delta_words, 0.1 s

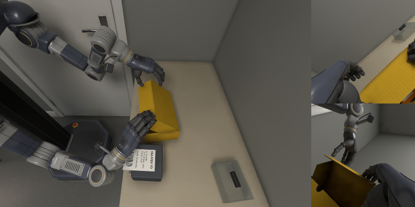R -17 485 264, 73 26 63, 7 -95 31, 86, tips 15 -4 125, 21 96 126, 4 97 125, -13 97 121, -27 97 106. L -7 426 422, 24 97 -1, -97 24 8, 67, tips 13 -5 124, 21 -87 125, 4 -88 125, -13 -88 122, -27 -90 109. Base. Camera 615, 3 80 60, 100 -3 0

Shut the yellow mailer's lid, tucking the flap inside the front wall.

R right 1 down 4 tipleft 1 open 2t501495499i500499500m500495501r500498500l500502500 L left 9 down 9 near 43 ccw 4 tipleft 7 close 1t502499500i500500500m500500500r500500500l500500500 B500500500
